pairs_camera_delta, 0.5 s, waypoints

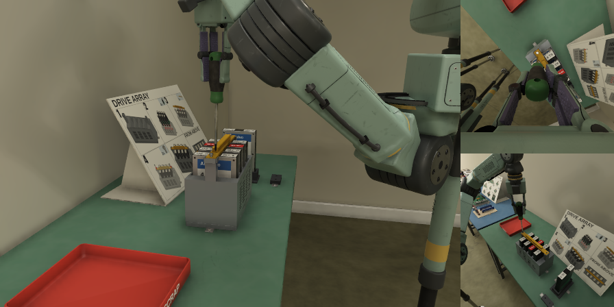R -26 -163 760, -1 95 30, -68 -23 70, 31. Base. Camera 385, 1 -96 -27

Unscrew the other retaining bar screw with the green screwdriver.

position x=+24 y=-8 z=+32 rotation rx=-0.5 ry=+66.1 rz=+20.9 grip=-30
